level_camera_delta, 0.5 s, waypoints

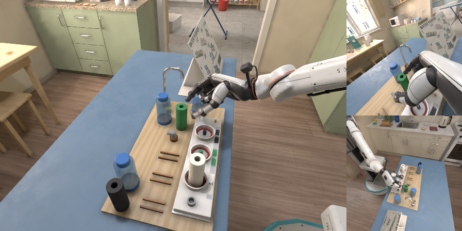R 60 453 564, -77 63 -13, -17 0 99, 45, tips 21 21 176, 21 112 178, 9 62 105, -14 58 93, -30 55 85. Base. Camera 606, -1 66 75, 100 2 0

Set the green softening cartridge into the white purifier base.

R488512537501512500501t500500500i500500500m500500499r500500499l501500499
